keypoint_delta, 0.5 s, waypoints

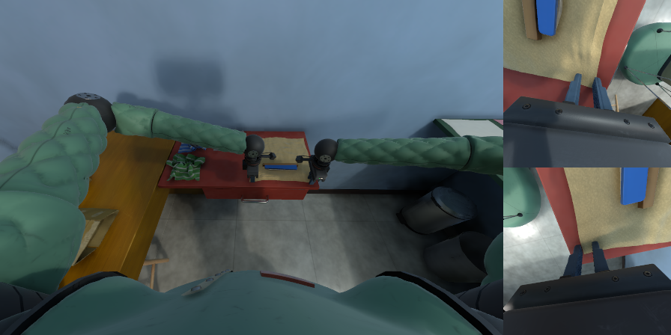R 279 661 442, 0 100 4, 1 -4 100, 20. L 4 660 455, 0 100 0, -2 0 -100, 22. Base. Head 0 52. Camera 1434, 0 79 62, 100 0 0

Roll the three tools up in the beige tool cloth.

R500502500499500506499500497 L500502500500500504499500494 B500501500 E501500
